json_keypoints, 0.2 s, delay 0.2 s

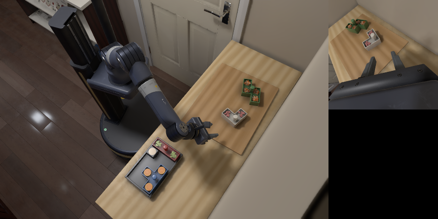R 654 -202 132, 52 52 -67, 71 -71 -1, 46. Base. Camera 713 -660 1175, -26 41 -88, 92 38 -9
{"arm": {"points": [591.0, -264.7, 212.7, 630.4, -178.5, 132.1, 676.9, -225.2, 131.8]}, "base": [0.0, 0.0, 0.000]}

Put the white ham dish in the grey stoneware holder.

{"arm": {"points": [643.7, -196.8, 203.4, 673.9, -106.2, 123.7, 725.8, -146.7, 124.4]}, "base": [0.2, 0.2, 0.000]}
